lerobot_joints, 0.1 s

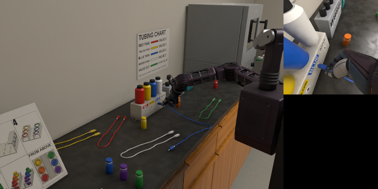R joints 96 27 -108 80 69 -61 158, 654 -84 53, 47 56 -68, 22 -82 -53, 0, tips 12 30 104, 13 47 106, 5 37 57, -9 34 51, -18 33 46. Torso joints 703. Base. Camera -357 964 653, 71 -62 -35, -66 -76 1
{"j1.pos": 96.0, "j2.pos": 27.2, "j3.pos": -108.3, "j4.pos": 80.0, "j5.pos": 69.0, "j6.pos": -60.6, "j7.pos": 158.4, "grip.pos": 0, "thumb_x.pos": 12.0, "thumb_y.pos": 30.5, "thumb_z.pos": 104.3, "index_x.pos": 13.4, "index_y.pos": 47.2, "index_z.pos": 105.9, "middle_x.pos": 5.3, "middle_y.pos": 37.0, "middle_z.pos": 57.2, "ring_x.pos": -8.8, "ring_y.pos": 34.3, "ring_z.pos": 50.8, "little_x.pos": -18.1, "little_y.pos": 33.4, "little_z.pos": 46.0, "t1.pos": 703.3, "forward.pos": 0.0, "left.pos": 0.0, "turn_left.pos": 0.0}

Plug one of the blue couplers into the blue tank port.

{"j1.pos": 95.8, "j2.pos": 26.7, "j3.pos": -108.3, "j4.pos": 79.0, "j5.pos": 69.1, "j6.pos": -60.4, "j7.pos": 157.9, "grip.pos": 0, "thumb_x.pos": 12.4, "thumb_y.pos": 32.0, "thumb_z.pos": 104.1, "index_x.pos": 13.6, "index_y.pos": 44.5, "index_z.pos": 105.2, "middle_x.pos": 5.3, "middle_y.pos": 37.0, "middle_z.pos": 58.4, "ring_x.pos": -8.6, "ring_y.pos": 34.6, "ring_z.pos": 52.1, "little_x.pos": -18.0, "little_y.pos": 33.3, "little_z.pos": 47.4, "t1.pos": 703.3, "forward.pos": 0.2, "left.pos": 0.1, "turn_left.pos": 0.0}
